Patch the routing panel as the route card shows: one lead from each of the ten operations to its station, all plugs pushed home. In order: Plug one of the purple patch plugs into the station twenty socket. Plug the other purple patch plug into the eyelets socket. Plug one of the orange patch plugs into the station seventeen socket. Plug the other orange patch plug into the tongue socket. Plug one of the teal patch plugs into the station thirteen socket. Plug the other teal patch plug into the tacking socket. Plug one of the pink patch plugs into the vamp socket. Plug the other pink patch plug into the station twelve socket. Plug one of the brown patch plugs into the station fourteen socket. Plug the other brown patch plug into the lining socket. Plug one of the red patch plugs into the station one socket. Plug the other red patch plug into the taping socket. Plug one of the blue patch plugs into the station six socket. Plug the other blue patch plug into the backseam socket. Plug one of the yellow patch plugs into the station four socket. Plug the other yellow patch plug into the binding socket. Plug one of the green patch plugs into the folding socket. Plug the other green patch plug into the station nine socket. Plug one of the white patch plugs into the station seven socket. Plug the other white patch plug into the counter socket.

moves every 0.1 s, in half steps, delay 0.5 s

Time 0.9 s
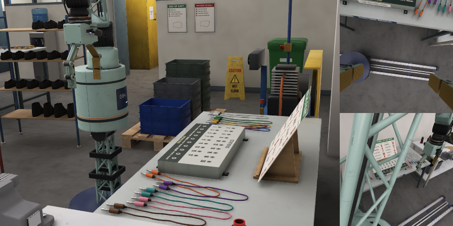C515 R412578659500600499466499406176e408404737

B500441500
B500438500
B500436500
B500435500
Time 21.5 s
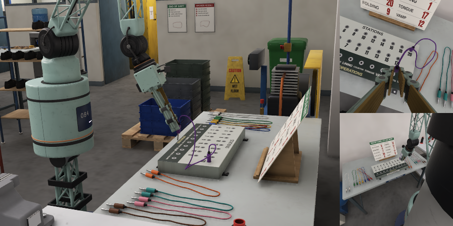C515 R500617633544589486483493402014e452423657

R500502500500500500500
hold
hold
R500502500
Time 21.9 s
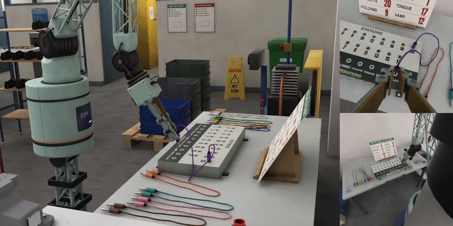C515 R499625633550586489479499402014e455435644

R500514500
R500526500
R500530500
R500524500
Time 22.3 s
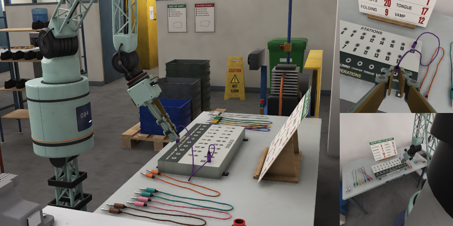C515 R499626633550586489479499402014e455435643

R500522500
R500520500
R500522500
R500526500
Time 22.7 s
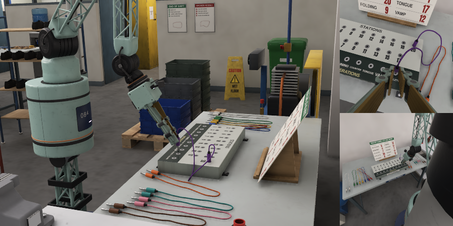C515 R499630633550586489479500402014e457438641

R500524500
R500526500
R500522500
hold
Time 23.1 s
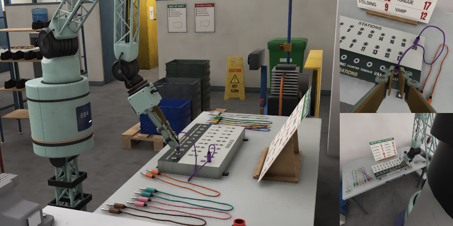C515 R499634633551586489479499402014e460443638

R500506500
R500498500
hold
hold
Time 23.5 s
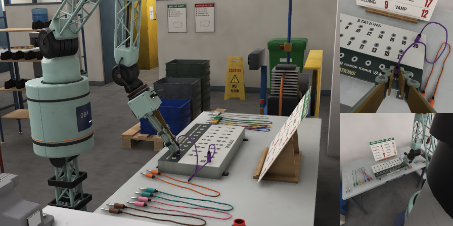C515 R499637633551585489479499402014e462448636

hold
hold
R498498499500500500510
R498498499500500500507
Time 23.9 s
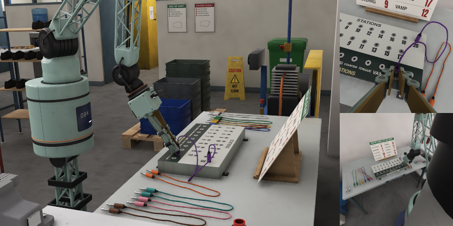C515 R499637632550586489479500402014e462447636

hold
hold
R497488501499502502500
R488468504500504506500
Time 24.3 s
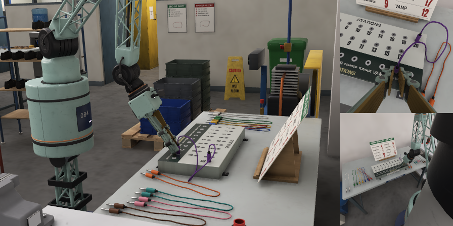C515 R499637633550586489479500402014e462447636

R484448507499506515500
R490434505499508525500
R497426503499512530500
R500422500500514532500
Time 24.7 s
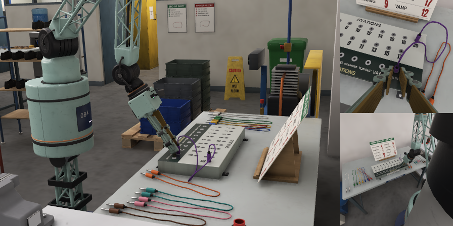C515 R499637632550586489479499402021e462447636

R499428491503516531500
R494438476507520531500
R485456460510524530500
R479476449513524528500
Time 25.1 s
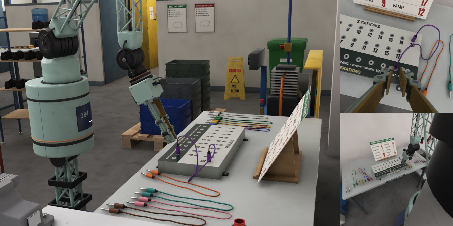C515 R496623633537592486473496404021e456428653

R477494442515522527500
R478510446517520528500
R480518452518520526500
R479524453520520527500
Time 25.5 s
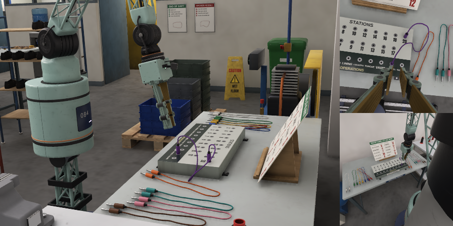C515 R494610629515598487461493408021e450417666

R482532457520518527500
R487540461522514526500
R488544470524512526500
R491548473524510526500
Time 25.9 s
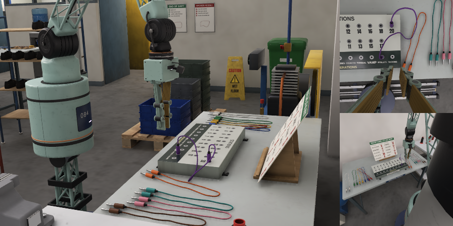C515 R490610619497600498450497414021e451420660

R497554480525508525500
R499556487527506525500
R501558492527504523500
R502556494527502523500
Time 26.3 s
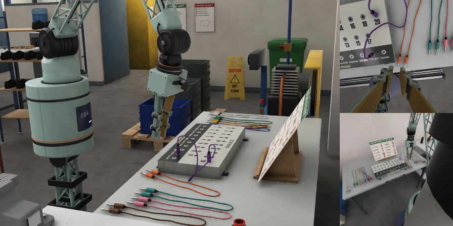C515 R486618610477595519439501421021e459440641

R500552496526502523500
R501550496523502519500
R501542498520500516500
R502532501513500509500
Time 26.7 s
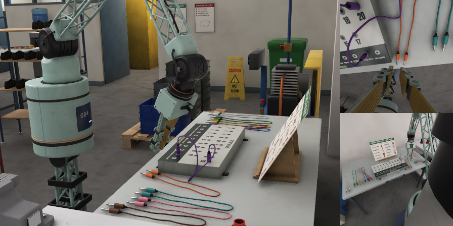C515 R486627607463586536435504424021e466458630

R501526503507500505500
hold
R500506500
hold
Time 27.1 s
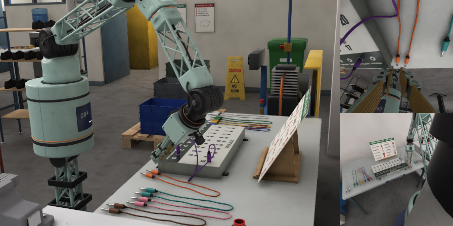C515 R486637606452571551433508426021e474485619

hold
R498514506510500512500
R496528511521498523500
R493544512521498523500
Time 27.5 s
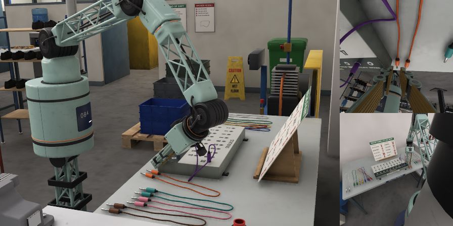C515 R486642606449566555433509427021e476497616

R489540513515498517500
R490530509507500509500
R496522505
R494508500499500502500
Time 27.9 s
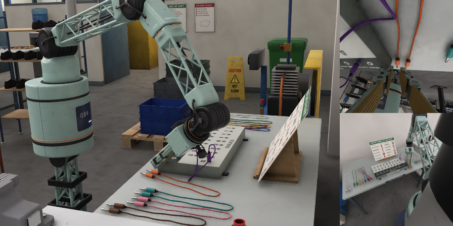C515 R486643606446561557432509427021e477501616

R493506495496500505500
R495504496491500507500
R498504499488500508500
hold
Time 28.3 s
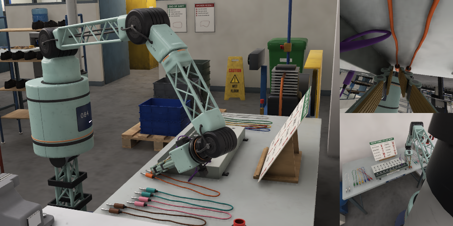C515 R485650608440550562432508427020e480520614

hold
hold
R501500498500498500479
hold
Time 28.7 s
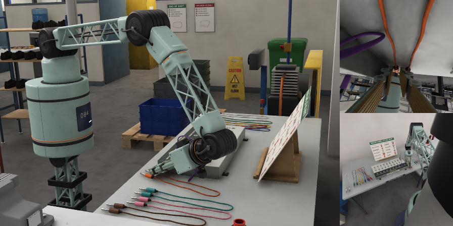C515 R484651608438550560431503427021e481522614

hold
hold
hold
hold
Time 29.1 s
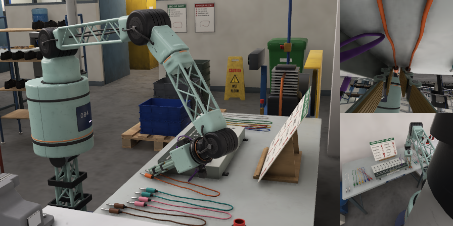C515 R484651608437550559432500427021e482522615

hold
hold
R497478501493500495500
R497452503489500489500
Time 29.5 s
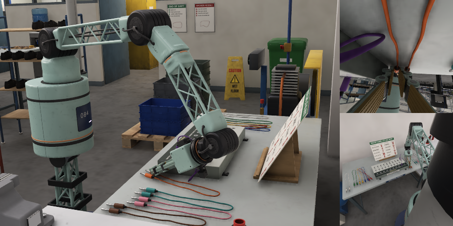C515 R484651607437550559432500427014e482522615

R498438506484498481500
R499436504481498478500
R499432504480498479500
R497432503480498479500
R496432505481498478500
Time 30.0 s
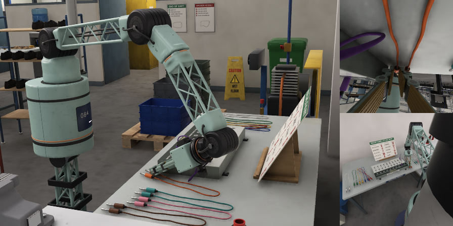C515 R483650607437551558432500427014e482519615

R495432507481498478500
R497432507479498477500
R503434510479498477500
R508434514479496477500
